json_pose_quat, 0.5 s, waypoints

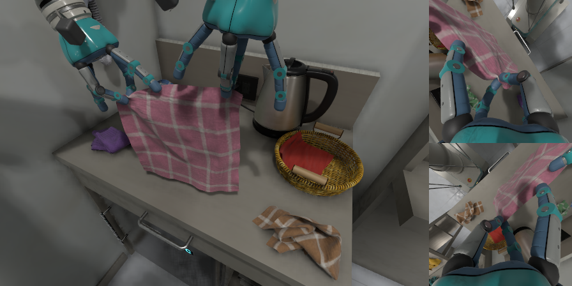R 423 58 400, 2 14 -99, 99 -14 0, 0, tips 0 -2 125, 76 0 122, 0 6 127, -75 0 122. L 449 247 347, -6 -43 -90, -99 13 0, 0, tips 0 6 120, 76 0 122, 0 -6 119, -75 0 121. Base. Head 13 41. Camera 158 18 532, 73 16 -66, 22 -98 0
{"right": {"position": [0.423, 0.058, 0.400], "rotation": [0.048, -0.752, -0.656, -0.052], "gripper": 0.000, "thumb": [0.000, -0.002, 0.125], "index": [0.076, 0.000, 0.122], "middle": [0.000, 0.006, 0.127], "ring": [-0.075, 0.000, 0.122]}, "left": {"position": [0.449, 0.247, 0.347], "rotation": [0.170, 0.643, -0.732, 0.147], "gripper": 0.000, "thumb": [0.000, 0.006, 0.120], "index": [0.076, 0.000, 0.122], "middle": [0.000, -0.006, 0.119], "ring": [-0.075, 0.000, 0.121]}, "base": [0.000, 0.000, 0.000], "head": [0.218, 0.721]}

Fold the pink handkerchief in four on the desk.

{"right": {"position": [0.424, 0.057, 0.400], "rotation": [0.042, -0.751, -0.656, -0.053], "thumb": [0.000, 0.019, 0.110], "middle": [0.000, -0.025, 0.104]}, "left": {"thumb": [0.000, -0.003, 0.114], "middle": [0.000, 0.010, 0.109]}, "head": [0.221, 0.722]}
